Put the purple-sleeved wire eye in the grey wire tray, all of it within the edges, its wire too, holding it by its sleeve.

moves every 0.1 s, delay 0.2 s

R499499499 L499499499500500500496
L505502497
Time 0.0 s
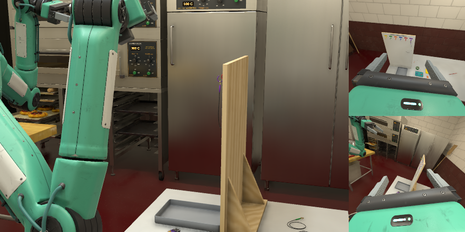C512 R474503494513515598591458494110e452582416 L422496631594529483478514404110e354568665

L515508495499501500492
L526514492
R499500499 L535517490499501499492
L541520488499501499500
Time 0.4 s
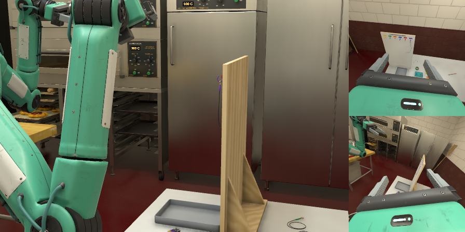C512 R474503494513515598591458494110e452582416 L428500629594529481477513404099e355570663

L544522487498501499493
L546524486498501499500e519518486
L546525486498502499492e522519483
L546524487498502499500e522517483
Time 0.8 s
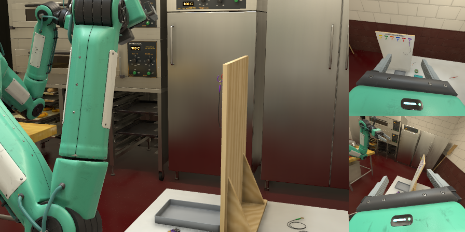C512 R474503494513515598591458494110e452582416 L447509624594527479475511404084e361576659

L547524487498501499492e523516482
L546524487498501499500e524516481
L546524487498502499493e525516479
L546524487498502500500
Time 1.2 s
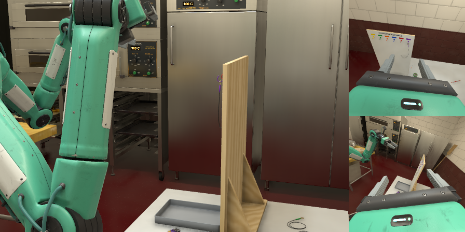C512 R474503494513515598591458494110e452582416 L467519619594526476473508404069e370583652

L546524487498501500492
L546524487498501499500
L546524487498502499492
L546524487498502499500
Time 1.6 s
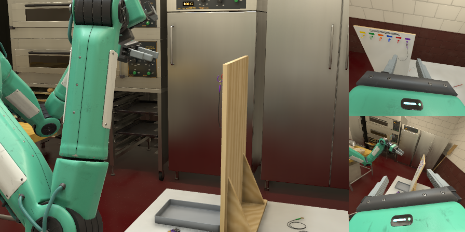C512 R474503494513515598591458494110e452582416 L487530613593524473471505405054e380588643

L546524487498501499493
L546524488498501499500
L546523488498501499494
L542521488498501499500e525502477
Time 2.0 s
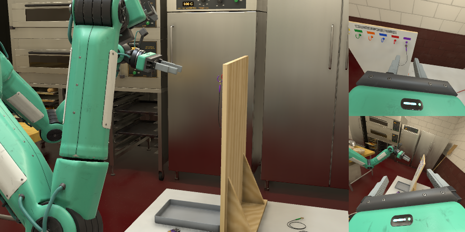C512 R474503494513515598591458494110e452582416 L507540608593523470468503405039e389591634

L536517489498501499497
L529514491
L521510494499501500500
L512505497
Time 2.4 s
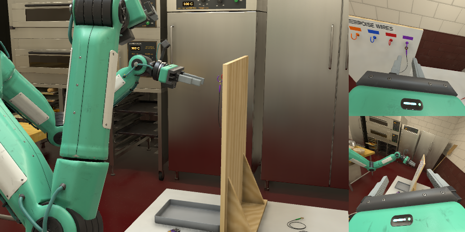C512 R474503494513515598591458494110e452582415 L524548603592521468467501406030e398591627

L504501500
hold
hold
hold
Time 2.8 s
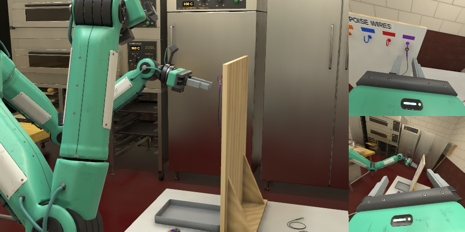C512 R474503494513515598591458494110e452582415 L527550602592521467466500406030e400591625

L499499500
hold
L498498500
hold
hold
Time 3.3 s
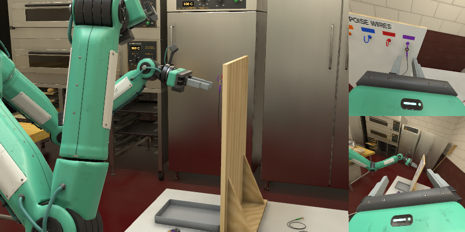C512 R474503494513515598591458494110e452582415 L528549602592521467466500406030e400591625

hold
L503502501500500499500
L508505501
L511505499499500498500
L513503497
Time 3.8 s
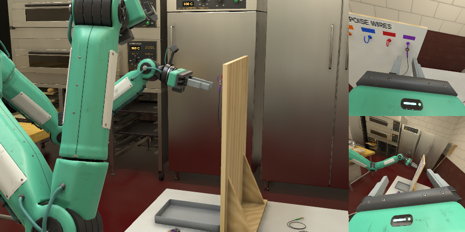C512 R474503494513515598591458494110e452582416 L529551602592520467466500406030e401590625

L512501496
L510500496500500499500
L508499497499500498500
L505499499
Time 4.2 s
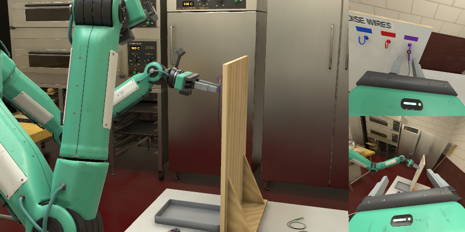C512 R474503494513515598591458494110e452582416 L535552600592518467466500406030e404589623

L502499499
L500499500
hold
L498498501500499500470
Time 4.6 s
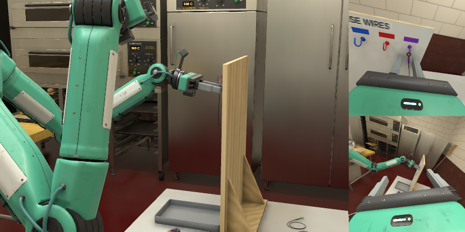C512 R474503494513515598591458494110e452582415 L537552600593517467466500406030e405589621

hold
L498499500500500500500
hold
hold
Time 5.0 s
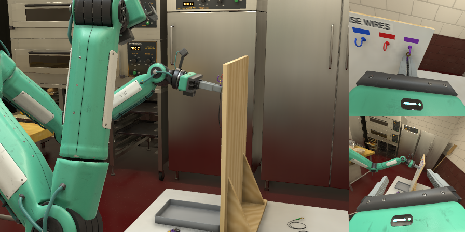C512 R474503494513515598591458494110e452582415 L537552600593517467467500406004e406589621

hold
hold
hold
L498499501
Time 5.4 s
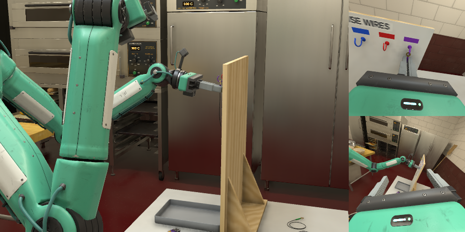C512 R474503494513515598591458494110e452582415 L537552600593517467467500406003e406589621

hold
hold
hold
hold
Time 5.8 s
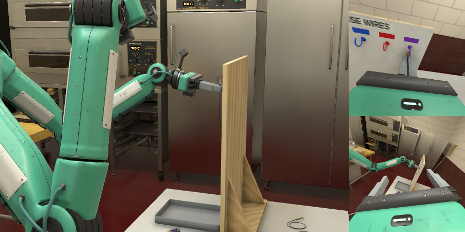C512 R474503494513515598591458494110e452582415 L537552600593517467466500406003e405589621

hold
L497499501502500504507
L495499502503500509500
L494498502504500512500
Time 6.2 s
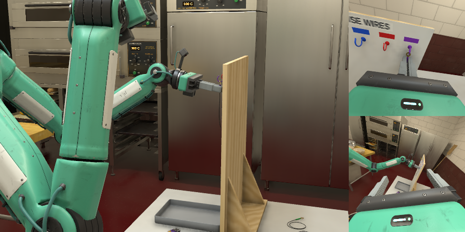C512 R474503494513515598591458494110e452582415 L537552600592520467467500406003e406589622

L493498502505500514500
L493497502505500515500
L493497503505500515500
L493497502506500516500
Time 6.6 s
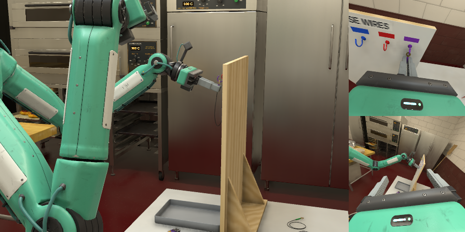C512 R474503494513515598591458494110e452582416 L535551601587539469467500406004e410582626

L493497502506500516500
L494497502505500516500
L494496502505500516500
L494496502505500516500e519475498
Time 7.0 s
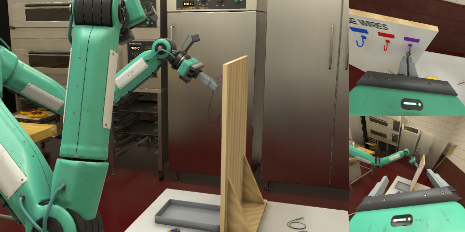C512 R474503494513515598591458494110e452582416 L533551601575560473466500406004e417572629

L493496502506500515500
L494495502506500515500
L494494502505500515500
L494495502505500515500
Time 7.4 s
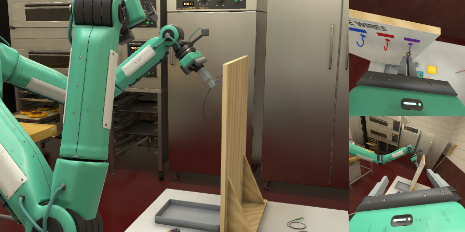C512 R474503494513515598591458494110e452582415 L531550602559578479466501406004e424561629

L495495502505499516500
L495494502506499516500e518466494
L495493501506500515500e515463497
L495494502505500515500e514462496
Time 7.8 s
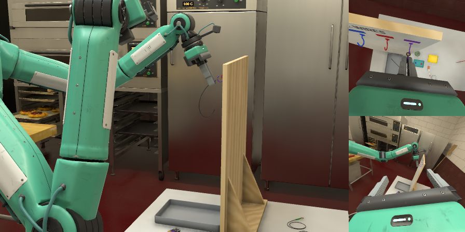C512 R474503494513515598591458494110e452582415 L530548602540591486467500406004e431549627

L496494502505500515500e514460493
L496493501505500515500e513460490
L496493501505500515500e514462484
L497493501505500514500e513464480
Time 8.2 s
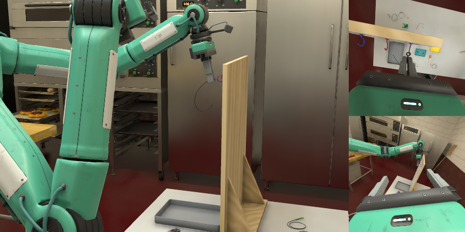C512 R474503494513515598591458494110e452582415 L529546603518598494466500406004e437533625

L497492501505500513500e513464477
L498493501503500508500
L499493500
L499495501
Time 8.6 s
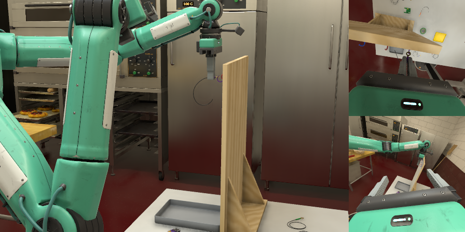C512 R474503493513515598591458494110e452582415 L529544603500600500466500406004e441520617

L500495501
L500495500
L500494499
L498492499
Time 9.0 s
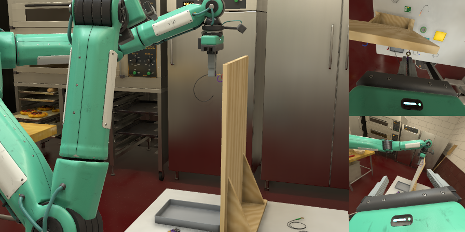C512 R474503494513515598591458494110e452582416 L530542603500600500466500406004e442518616

L496492500
L496494501
L497497502
hold
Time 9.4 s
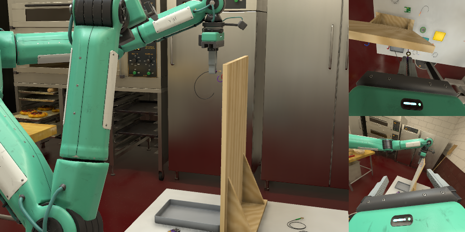C512 R474503493513515598591458494110e452582415 L530540602500600500466500406004e442516616

hold
hold
Re500500500 L491497503499499496500e493506517
L482496507498499491500e482512539
L475502515496499487500e471519554
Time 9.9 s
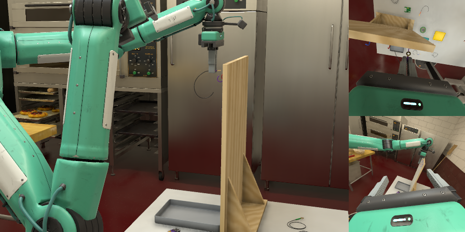C512 R474503493513515598591458494110e452582415 L530539602501600500466500406004e441517618

L474511519494499485500e465526554
L479522520494499484500e462533548
L485531518494499483500
L491536516494499482500
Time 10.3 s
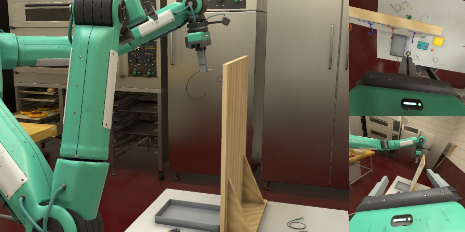C512 R474503494513515598591458494110e452582415 L520542608520598495468502405004e426528641

L494538515494499482500
L495539513494499481500
L495540512494499481500
L495540511494499481500e460545510
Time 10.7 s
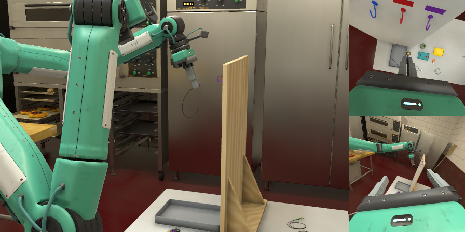C512 R474503494513515598591458494110e452582415 L517557615545589487470501405004e409545654

L496539510494499481500e461545504
L496540508495498481500
L495541508495498483500
L494545508497498489500
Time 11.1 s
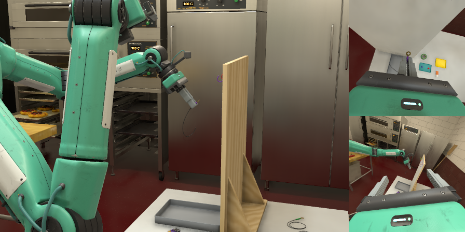C512 R474503494513515598591458494110e452582415 L516574619567572481472501404004e391562657

L492550509499498494500
L492553509
L491554509500498499500
L491553508499498499500
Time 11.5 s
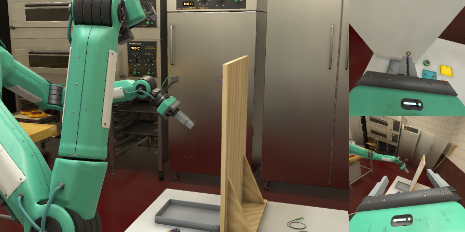C512 R474503494513515598591458494110e452582415 L514595623577561481475501403004e380573656

L490553507500498498500
L490553506500498498500
L491552506500498499500
L492547505500498499500
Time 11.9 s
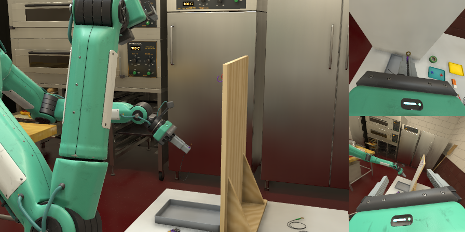C512 R474503494513515598591458494110e452582415 L510618627579559482478500402004e375581652

L492540504500498499500
L493532503
L495522503500499499500
L497511502
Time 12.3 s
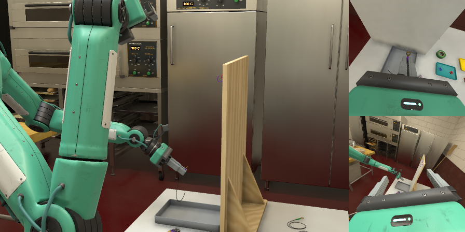C512 R474503494513515598591458494110e452582415 L508637629580558484481500402004e373586648

L498503500
hold
hold
hold
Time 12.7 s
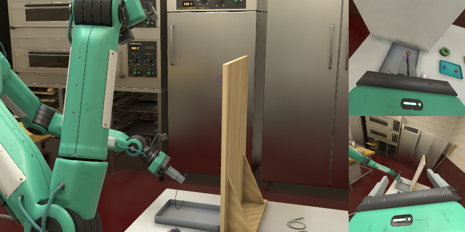C512 R474503494513515598591458494110e452582415 L507642630581557485481500402004e372587647

L499498499
L500498498
hold
hold
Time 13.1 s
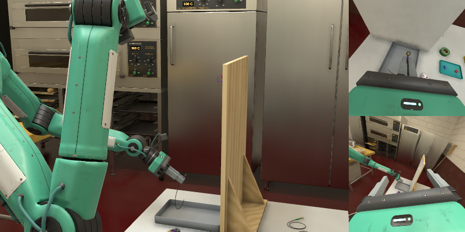C512 R474503494513515598591458494110e452582415 L507641629581557485481500402004e372587647

hold
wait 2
L503511498500500503500
L508524497501500506500
L513534495501500507500e530502486
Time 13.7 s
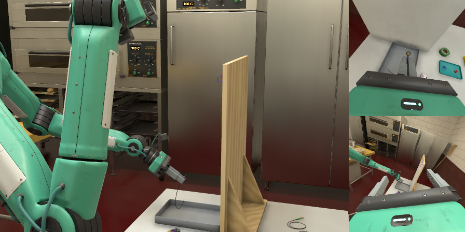C512 R474503494513515598591458494110e452582415 L507642629580557485481500402004e374587646

L514538495502500508500e534502483
L515539495502500509500e537502478
L515536495502500508500e538501474
L514533495502500507500
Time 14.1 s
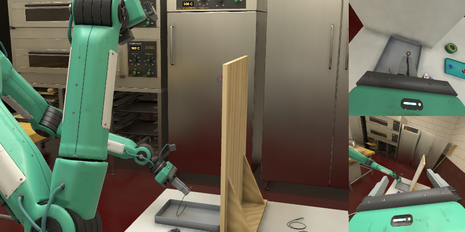C512 R474503494513515598591458494110e452582415 L513657627574566486481500402004e387588639

L513528496502499507500
L511522497501499506500
L509517497501500505500
L507512498501500503500
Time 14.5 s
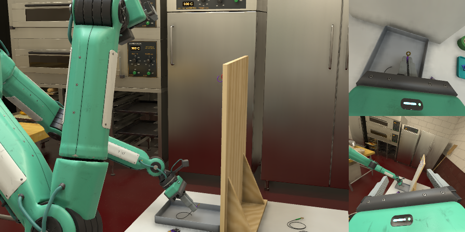C512 R474503494513515598591458494110e452582415 L520671625566574487481500402004e401588628

L504508498500500502500
L501503499
hold
hold
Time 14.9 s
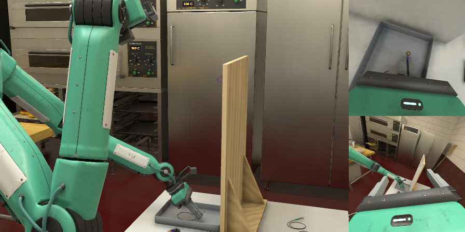C512 R474503494513515598591458494110e452582415 L523676625563577488481500402004e408587621

hold
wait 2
L497498500
hold
hold
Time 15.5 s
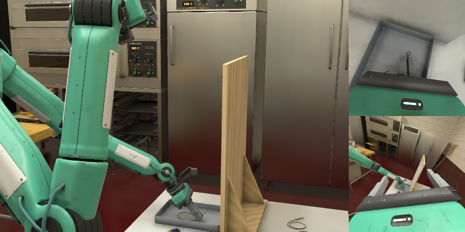C512 R474503494513515598591458494110e452582415 L523676625563577488481500402004e408587621

hold
hold
L499498499500500500526
hold
L498498500
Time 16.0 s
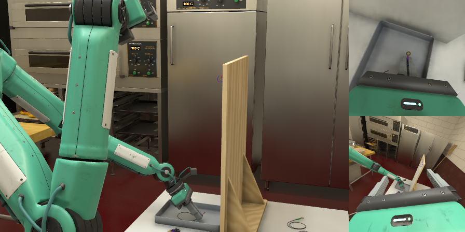C512 R474503494513515598591458494110e452582415 L523676625563577488481500402004e408587621

hold
L496493501500500499500
L494483501500500497500
L490473502499500495500
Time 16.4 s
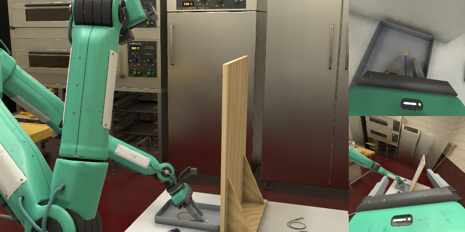C512 R474503494513515598591458494110e452582415 L523676625563577488481500402030e407587623

L485466503499500493500
L480461503498500492500
L477459503498500491500
L477459503498500490500
